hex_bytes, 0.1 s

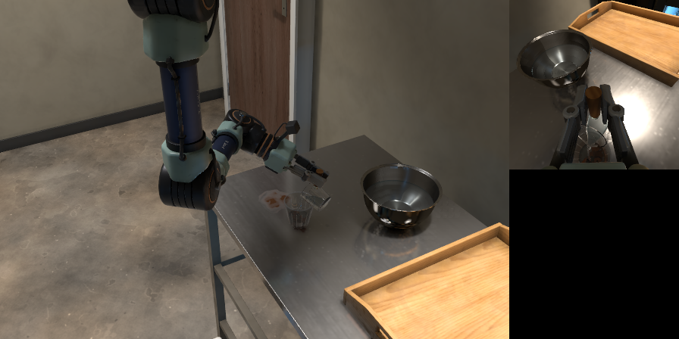R 137 726 999, 85 44 -28, -34 6 -94, 15. Base. Camera 896, -2 57 82, 100 3 0

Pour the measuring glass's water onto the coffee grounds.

7FA7F77EF8008307F8FEB800800800
